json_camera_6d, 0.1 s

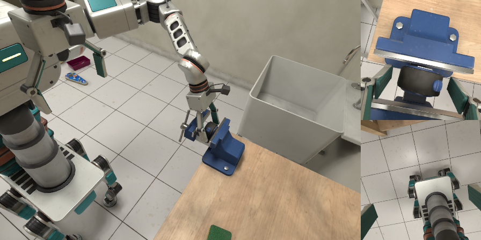R -235 -65 476, -8 68 73, -51 60 -61, 144. L 114 36 796, 28 79 55, -51 60 -61, 95. Camera 702, 8 -68 -73
{"right": {"position": [-0.235, -0.065, 0.476], "rotation": [0.855, 0.422, -0.303, -0.513, 0.602, -0.611], "gripper": 0.144}, "left": {"position": [0.114, 0.036, 0.796], "rotation": [0.814, 0.111, -0.570, -0.511, 0.602, -0.613], "gripper": 0.095}}

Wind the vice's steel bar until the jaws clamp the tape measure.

{"right": {"position": [-0.236, -0.065, 0.475], "rotation": [0.855, 0.421, -0.303, -0.514, 0.602, -0.611], "gripper": 0.144}, "left": {"position": [0.108, -0.012, 0.762], "rotation": [0.811, 0.079, -0.579, -0.506, 0.591, -0.628], "gripper": 0.094}}
